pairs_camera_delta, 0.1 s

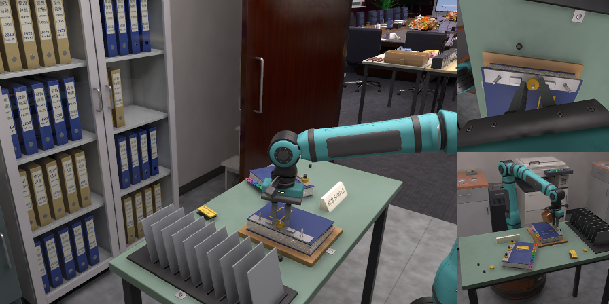R 150 199 1141, -1 93 38, -96 -12 27, 24. Base. Camera 695, 0 -93 -38

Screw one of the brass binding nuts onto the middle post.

position x=+0 y=+1 z=+0 rotation rx=-0.2 ry=+34.7 rz=+14.1 grip=-24 | base forward=+0 left=+0 turn_left=+0.0
